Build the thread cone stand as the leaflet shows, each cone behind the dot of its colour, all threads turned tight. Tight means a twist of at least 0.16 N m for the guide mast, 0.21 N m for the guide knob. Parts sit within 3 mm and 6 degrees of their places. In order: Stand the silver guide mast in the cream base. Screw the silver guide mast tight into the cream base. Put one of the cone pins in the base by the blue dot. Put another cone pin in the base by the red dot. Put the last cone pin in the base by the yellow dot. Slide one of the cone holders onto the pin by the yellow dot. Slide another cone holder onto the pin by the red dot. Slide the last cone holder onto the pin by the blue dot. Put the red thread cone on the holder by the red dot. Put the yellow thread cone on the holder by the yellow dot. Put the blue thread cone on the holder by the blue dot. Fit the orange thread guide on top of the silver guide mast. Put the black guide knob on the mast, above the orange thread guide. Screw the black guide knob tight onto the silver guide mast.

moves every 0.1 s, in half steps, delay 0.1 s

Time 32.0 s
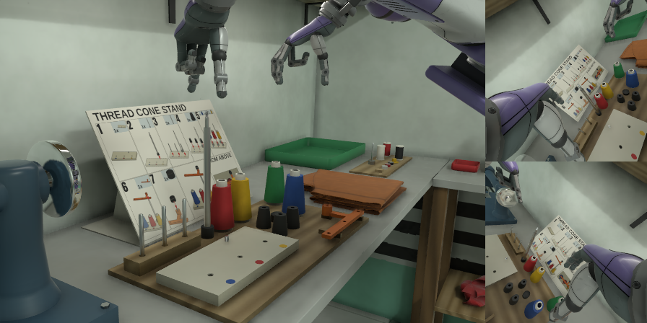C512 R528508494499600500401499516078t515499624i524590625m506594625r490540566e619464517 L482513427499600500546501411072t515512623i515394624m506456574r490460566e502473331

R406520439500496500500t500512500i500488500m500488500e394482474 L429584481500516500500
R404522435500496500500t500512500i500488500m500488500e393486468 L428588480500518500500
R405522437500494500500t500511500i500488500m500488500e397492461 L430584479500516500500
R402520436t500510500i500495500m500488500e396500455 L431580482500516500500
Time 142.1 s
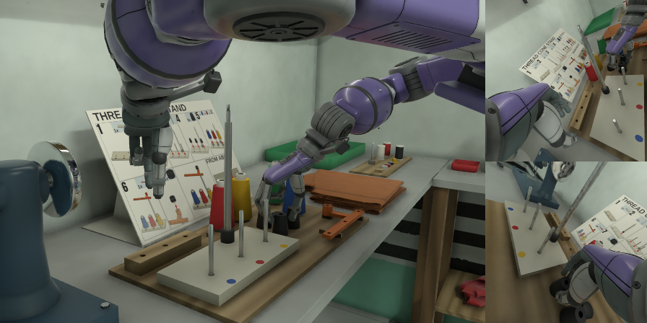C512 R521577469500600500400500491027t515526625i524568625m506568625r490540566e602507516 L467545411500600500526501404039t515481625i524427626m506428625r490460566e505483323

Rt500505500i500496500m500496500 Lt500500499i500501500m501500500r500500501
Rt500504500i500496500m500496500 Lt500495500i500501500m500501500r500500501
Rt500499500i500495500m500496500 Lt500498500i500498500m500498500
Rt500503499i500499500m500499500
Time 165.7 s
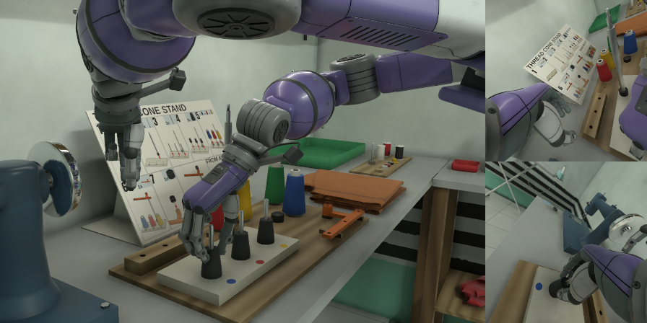C512 R488572411497600503419499442019t514528625i523563625m506562626r489543557e558508479 L455545420500600500526500404035t515478624i524428625m506428625r490460566e499482335

Rt500509498i500499500
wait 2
Rt500504499m500497499
Rt500499500i500500499m500499500
Ri500501500m500501500
Rt500499500i500502500m500502500
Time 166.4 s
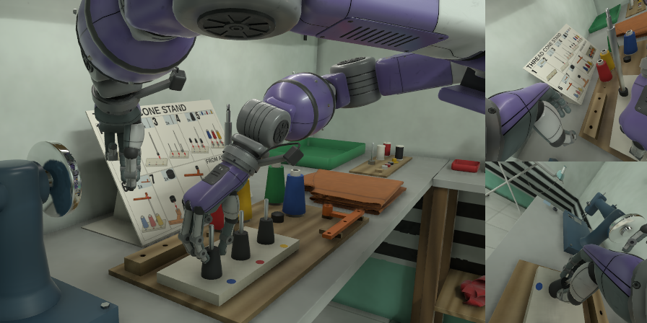C512 R488572411497600503419499442022t514526625i524563625m506562626r489543557e558508479 L455545420500600500526500404035t515478624i524428625m506428625r490460566e499482335

Rt500498500i500503501m500503500
Rt500497500i500503500m500503500
Rt500496500i500505500m500507500r500499503
Rr500499505
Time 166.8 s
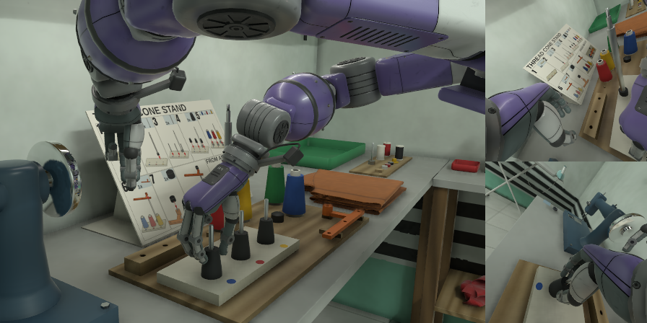C512 R488572412497600503419499442029t514524625i524567625m506567626r489542558e558508479 L455545420500600500526500404035t515478624i524428625m506428625r490460566e499482335

Ri500503500r500499505
Rt501500499m500501499r501499505
Rr501499504
Rt501500500
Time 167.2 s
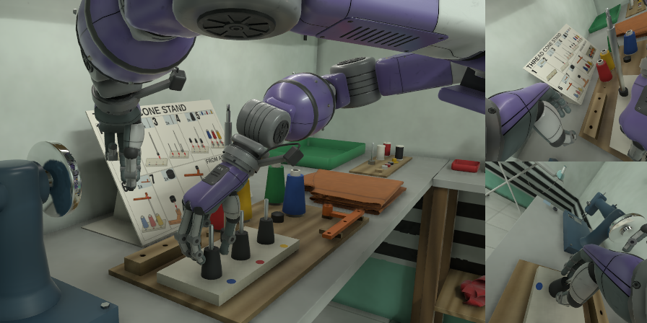C512 R488572412497600503419499442033t515523624i524570625m506571625r490540565e558508479 L455545420500600500526500404035t515478624i524428625m506428625r490460566e499482335

R500492500
R500478500
R499456503
R500432504
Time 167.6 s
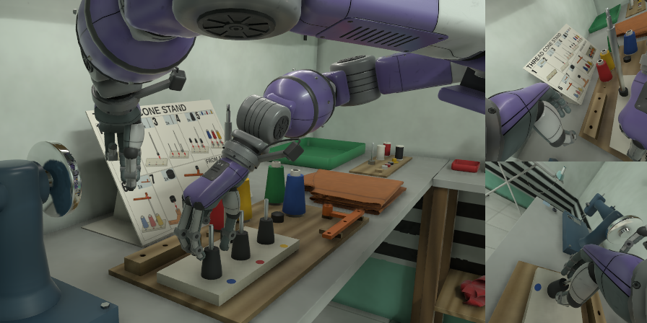C512 R488568412497600503419499442033t515522624i524570625m506571625r490540566e558506480 L455545420500600500526500404035t515478624i524428625m506428625r490460566e499482335

R506420517500502500500t500495500i500506500m500506500
R514420533500506500500t500493500i500508500m500508500e517452539
R533440555500508500500e532460558
R556462573499510498500e549470574
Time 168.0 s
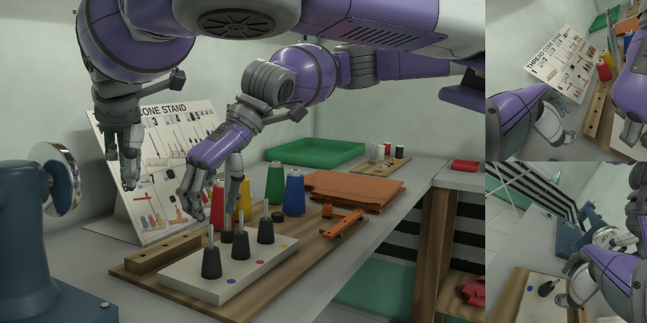C512 R491553418497600503417499445046t515516624i524578625m506578625r490540566e561497487 L455545420500600500526500404035t515478624i524428625m506428625r490460566e499482335

R577484580499510498500i500501500e569484587
R588494584499510498500t500499500e580492586
R591498582499510498500e589496581
R592502584498512496500e597498575
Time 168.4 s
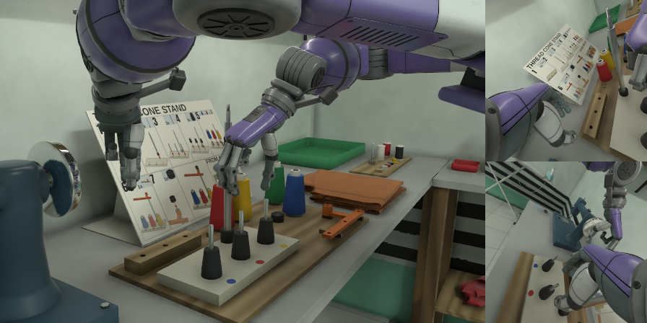C512 R508550435497600502413499451048t515515624i524578625m506579625r490540566e576495504 L455545420500600500526500404035t515478624i524428625m506428625r490460566e499482335

R589500583498512496500e601496566
R583500584498512496500e607494559
R551502577499510498500
R501502571499510498500
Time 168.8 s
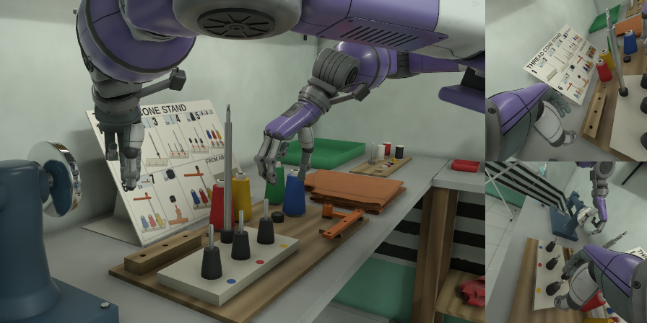C512 R523550451498600501409499458049t515515624i524578625m506579625r490540566e596494516 L455545420500600500526500404035t515478624i524428625m506428625r490460566e499482335

R448502557499510498500
R410500553499512498500
R390500549499512498500e440494473
R386500549499512498500e432494466
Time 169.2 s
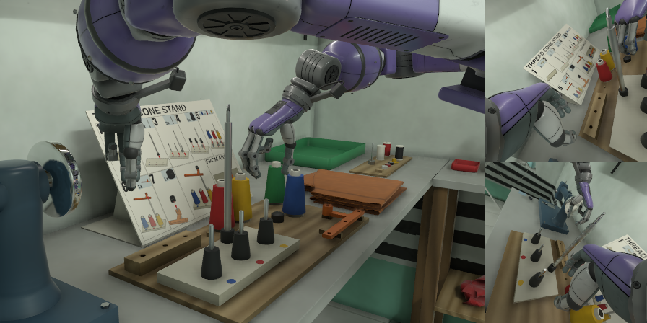C512 R508550462500600500406500466049t515515624i524578625m506579625r490540566e592494514 L455545420500600500526500404035t515478624i524428625m506428625r490460566e499482335

R396506551500510500500
R414520553500510500500
R445528547500508500500
R470530539501506502500
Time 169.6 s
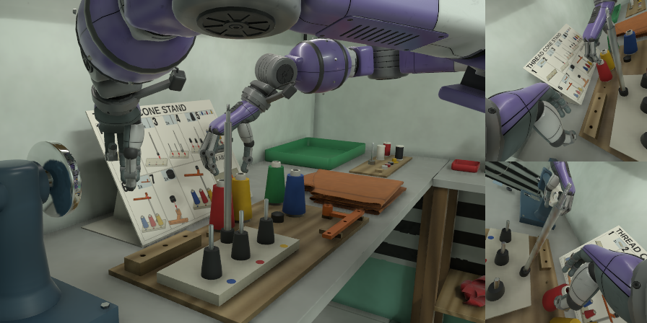C512 R490553473501600500404501472049t515515624i524578625m506579625r490540566e582496508 L455545420500600500526500404035t515478624i524428625m506428625r490460566e499482335

R491524522501504502500
hold
hold
R500500500
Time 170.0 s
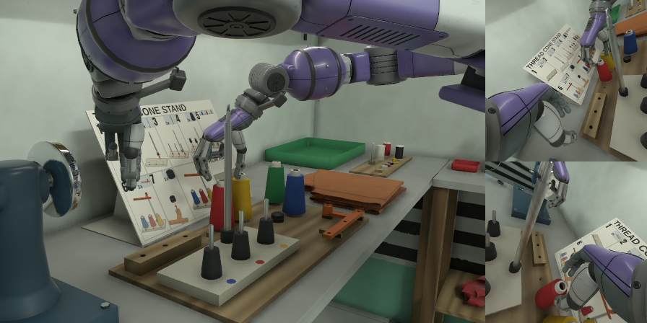C512 R489556475500600500404500474049t515515624i524578625m506579625r490540566e582498508 L455545420500600500526500404035t515478624i524428625m506428625r490460566e499482335

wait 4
R500504500
R501510502
R499520503
R499528503
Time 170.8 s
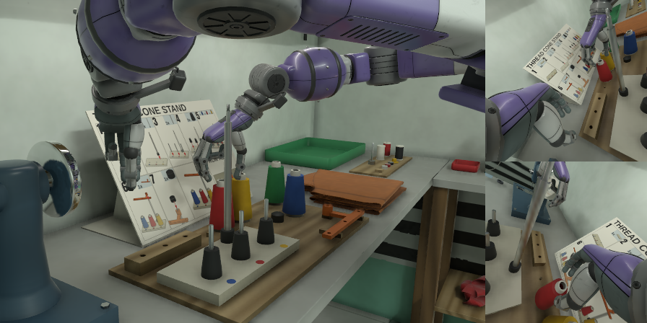C512 R489558476500600500404500474049t515515624i524578625m506579625r490540566e582499508 L455545420500600500526500404035t515478624i524428625m506428625r490460566e499482335

R498534501
R500534500e496512497
R500526500
R500514500
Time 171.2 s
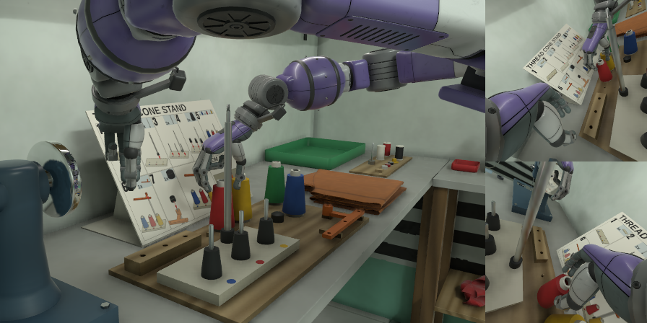C512 R489564476500600500404500474049t515515624i524578625m506579625r490540566e581502507 L455545420500600500526500404035t515478624i524428625m506428625r490460566e498482335

hold
hold
hold
Rt500505500i500495500m500496500
hold
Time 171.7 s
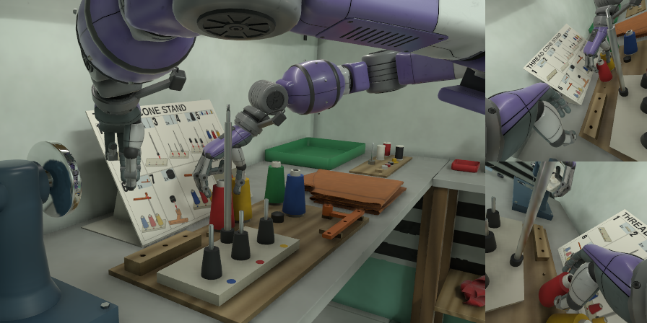C512 R489565476500600500404500474048t515515624i524578625m506579625r490540566e581502507 L455545420500600500526500404035t515478624i524428625m506428625r490460566e499482335

Rt500505500i500495500m500496500
Rt500505500i500495500m500496500
Ri500495500m500496500
Rt500499500i500501500m500496500
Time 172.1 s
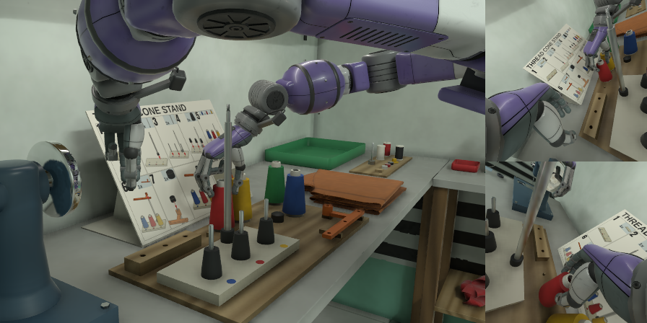C512 R489565476500600500404500474037t515520625i524572626m506573625r490540566e581502507 L455545420500600500526500404035t515478624i524428625m506428625r490460566e499482335

Ri500501500m500499501
Rt500506499i500497500m500499500
Rt501512498i499494499m500498499r500500497
Rt500508499i500496499m500499499
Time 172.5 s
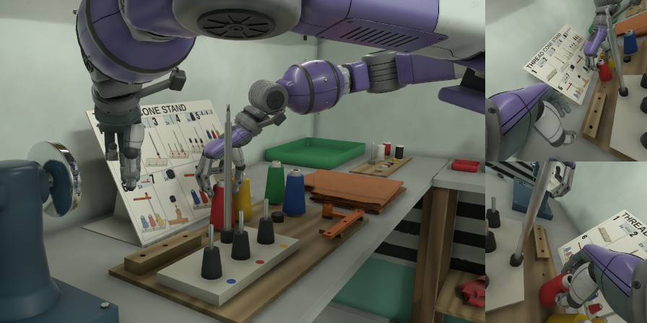C512 R489565476500600500404500474036t515521624i524572626m506572625r490540565e581502507 L455545420500600500526500404035t515478624i524428625m506428625r490460566e499482335

R500498500m500498499r500500497
R500494500t501507499i499496499m500497499r500500497
R501478497
R501458493r500500497
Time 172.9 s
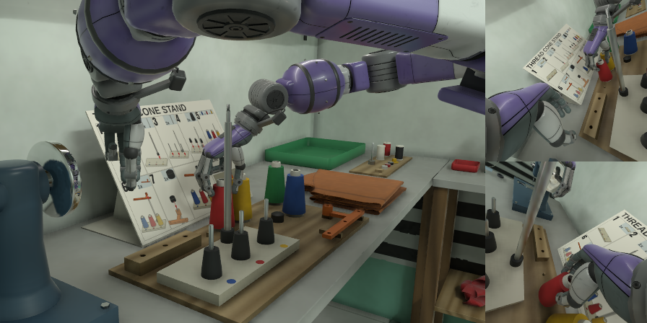C512 R489564476500600500404500474036t515521624i524572625m506572625r490540561e581501507 L455545420500600500526500404035t515478624i524428625m506428625r490460566e499482335

R507438483t501508498
R517422472i500495499r500501498
R535420463t501509498m500496499r500501498e519452515
R555432453t501510498i500494499e527454518
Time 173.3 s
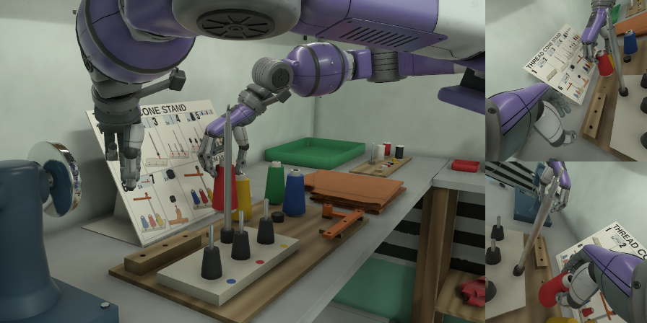C512 R493550471500600500404500474036t515521624i524572625m506572625r490541558e583494509 L455545420500600500526500404035t515478624i524428625m506428625r490460566e499482335

R572442447r499501498e535460521
R581450443i499494499e536468520
R584452444r500501499e536472518
R585452441e532472516
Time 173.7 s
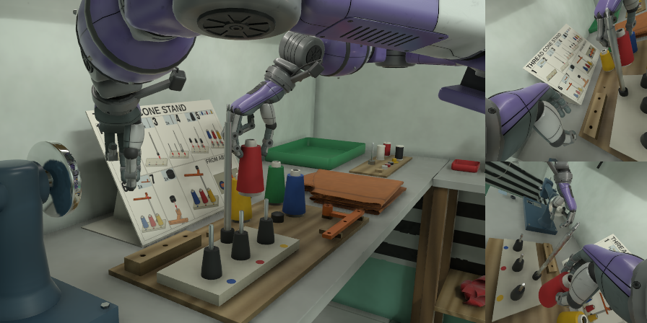C512 R508539460500600500404500474035t515522624i524572625m506572625r490542556e590487514 L455545420500600500526500404035t515478624i524428625m506428625r490460566e499482335

R576454441e519470506
R559462438e502472499
R520478437e469480482
R477498435e440494467
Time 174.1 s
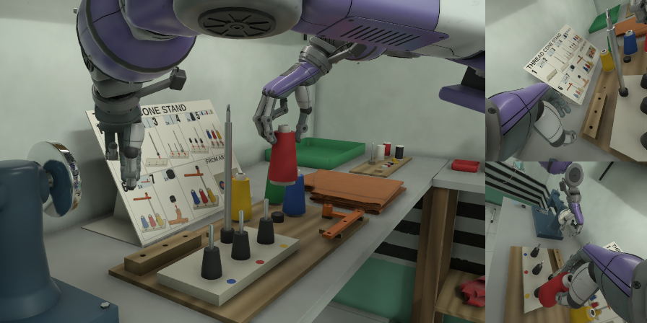C512 R520531447500600500404500474035t515522624i524572625m506572625r490543556e591482513 L455545420500600500526500404035t515478624i524428625m506428625r490460566e499482335

R439508434e418502451
R420518432e410508439
R420520437e418510437
R435520449e439512447
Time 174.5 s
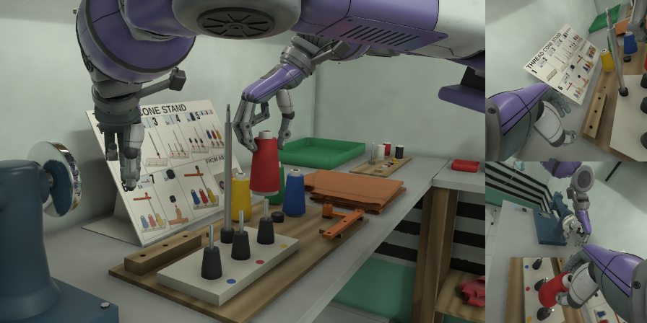C512 R506534434501600500404501473035t515522624i524572625m506572625r490543556e574483502 L455545420500600500526500404035t515478624i524428625m506428625r490460566e498482335

R454516465e459512462
R473512482499500503500e479510479
R491510495e496504495
Re500502500
